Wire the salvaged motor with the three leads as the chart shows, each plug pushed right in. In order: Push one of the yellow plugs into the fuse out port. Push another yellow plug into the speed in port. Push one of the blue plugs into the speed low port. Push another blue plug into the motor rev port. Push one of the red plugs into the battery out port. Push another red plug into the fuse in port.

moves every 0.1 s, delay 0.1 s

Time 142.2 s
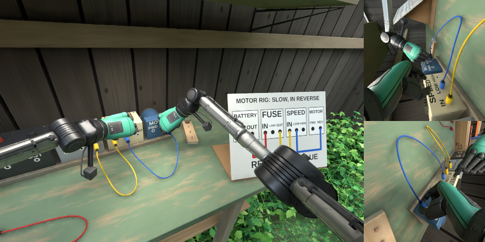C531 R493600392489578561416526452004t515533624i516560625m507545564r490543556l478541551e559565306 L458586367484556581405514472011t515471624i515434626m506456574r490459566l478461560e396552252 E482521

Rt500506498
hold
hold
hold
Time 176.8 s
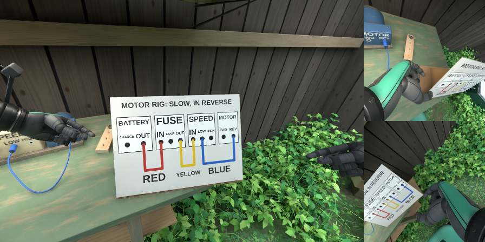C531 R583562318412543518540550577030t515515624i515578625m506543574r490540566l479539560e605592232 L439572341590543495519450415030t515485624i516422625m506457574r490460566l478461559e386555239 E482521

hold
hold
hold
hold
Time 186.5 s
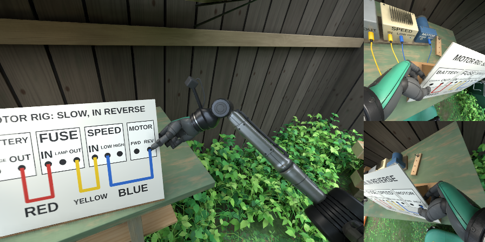C531 R485578342425543450474550583013t515526624i515566624m506544567r490541559l478541553e585579291 L392578313590543501525450417013t515474624i516435625m506456567r490460560l478460554e377552210 E482521

Rt500492500i500508501m500501504r500500504l501498503 Lm500499504r500500502l500500503
Ri500503501m500500505r500500502l501499503 Lt500503500m500500505r500500502
Rm500499503r500500502 Li500499500m500501504r500500502
Rm500499502r500500502 Lr500500502l501500501
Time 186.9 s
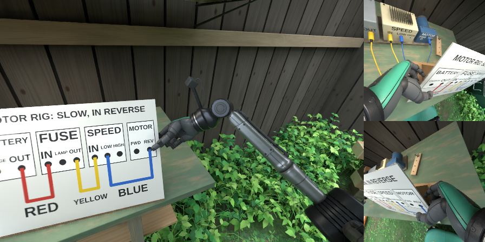C531 R485578342425543450474550583030t515515624i515578625m506544573r490540565l479539558e585579291 L392578313590543501525450417029t515484624i515423626m506456572r490460563l478460558e377552210 E482521

Rl500500501 Lr500500502
Rl500500501 Lr500500502l500500501
Ll500501501
Lr500500501
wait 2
R506499502 L495499498
R517497505 L486498495
R527495507 L477495491
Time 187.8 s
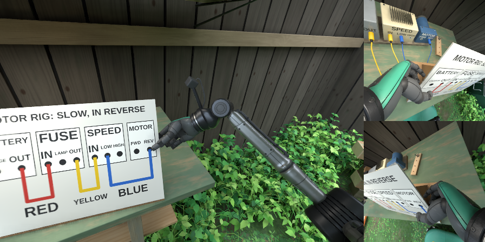C531 R487578343425543450474550583030t515515624i515577625m506544574r490540566l479539559e586578290 L391578313590543501525450417029t515484624i515422626m506457574r490460566l478461559e377552210 E482521

R532492504 L474492487
R533488498 L478488481
R532484489 L487484475
R529483484 L494482472
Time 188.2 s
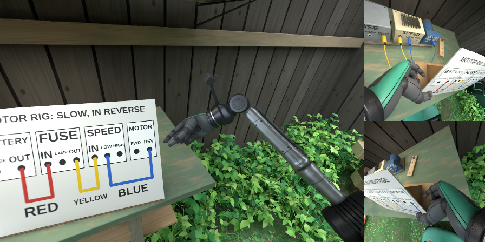C531 R498574344425543450474550583030t515515624i515577625m506544574r490540566l479539559e592576288 L382575308590543501525450417029t515484624i515422626m506457574r490460566l478461559e377550208 E482521

R523485484 L499484476
R515490489 L501488484
R507495495 L501495493
hold
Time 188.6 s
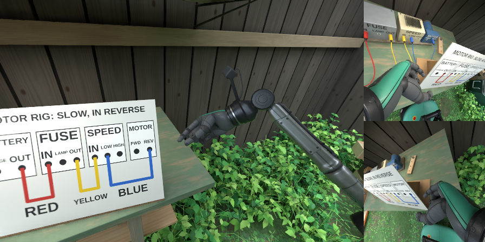C531 R508569338425544451475550583030t515515624i515577625m506544574r490540566l479539559e601573283 L380569299590543501525450417029t515484624i515422626m506457574r490460566l478461559e376546200 E482521

hold
hold
hold
hold
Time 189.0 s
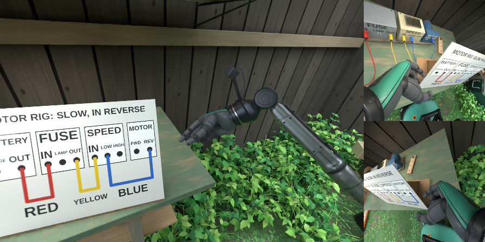C531 R508568338425543450474550583030t515515624i515577625m506544574r490540566l479539559e601573283 L380569298590543501525450417029t515484624i515422626m506457574r490460566l478461559e376546199 E482521

hold
hold
hold
hold
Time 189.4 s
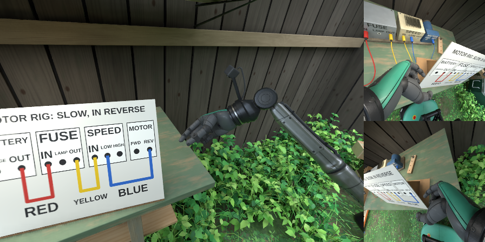C531 R508568338425543450474550583030t515515624i515577625m506544574r490540566l479539559e601573283 L380569298590543501525450417029t515484624i515422626m506457574r490460566l478461559e376546199 E482521

hold
hold
hold
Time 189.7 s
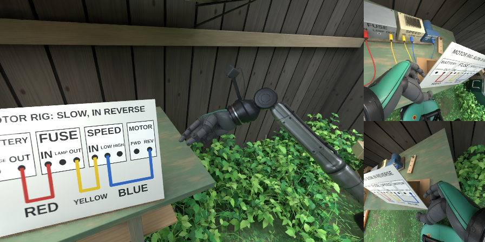C531 R508568338425543450474550583030t515515624i515577625m506544574r490540566l479539559e601573283 L380569298590543501525450417029t515484624i515422626m506457574r490460566l478461559e376546199 E482521

hold
hold
R500500500
done
